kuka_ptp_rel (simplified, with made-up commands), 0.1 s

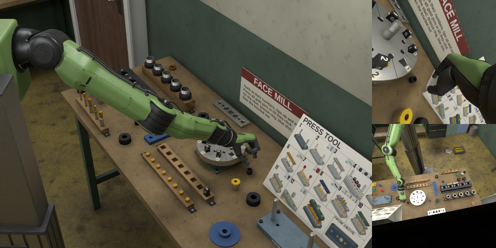R joints -20 56 50 -21 61, 232 -758 896, -18 -40 -90, 74 -66 15, 14, tips 15 26 124, 15 68 126, 6 43 74, -10 40 66. Torso joints 883. Base. Camera -1043 -579 2063, 78 3 -62, 4 -100 -1

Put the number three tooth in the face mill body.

PTP_REL {A1 -3.62, A2 1.15, A3 0.43, A4 6.94, A5 -2.20}
GRIP(14.5)
